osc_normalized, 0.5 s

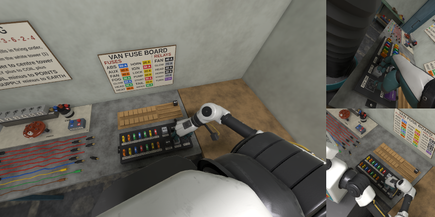R 248 -230 72, 0 4 -100, 20 98 4, 33, tips 15 22 124, 24 69 124, 6 70 124, -10 40 66, -22 39 59. Base. Head -25 55. Camera 52 -34 720, 52 -24 -82, -42 -91 0

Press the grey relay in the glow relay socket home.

[0.302, -0.083, 0.176, 0.000, 0.000, 0.000, 0.25, 0.000, 0.000, 0.000, -0.001, -0.006, -0.001, -0.001, -0.003, -0.001, 0.000, 0.000, 0.000, 0.000, 0.000, 0.000, 0.000, 0.000, 0.000, 0.000, 0.000]
